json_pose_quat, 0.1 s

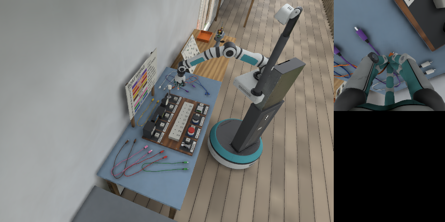R 497 545 853, 10 -3 -99, 88 47 8, 7, tips 0 -12 145, 10 -3 145, 6 9 145, -6 11 146, -11 -6 146. Base. Camera -714 1430 2196, 55 -35 -76, -49 -87 4
{"arm": {"position": [0.497, 0.545, 0.853], "rotation": [0.053, 0.513, 0.857, 0.013], "gripper": 0.007, "thumb": [0.000, -0.012, 0.145], "index": [0.010, -0.003, 0.145], "middle": [0.006, 0.009, 0.145], "ring": [-0.006, 0.011, 0.146], "little": [-0.011, -0.006, 0.146]}, "base": [0.000, 0.000, 0.000]}

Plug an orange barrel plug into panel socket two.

{"arm": {"position": [0.492, 0.548, 0.853], "rotation": [0.174, 0.454, 0.874, -0.013], "gripper": 0.000, "thumb": [0.000, -0.009, 0.143], "index": [0.004, -0.001, 0.142], "middle": [0.003, 0.004, 0.142], "ring": [-0.003, 0.004, 0.142], "little": [-0.006, -0.002, 0.142]}}
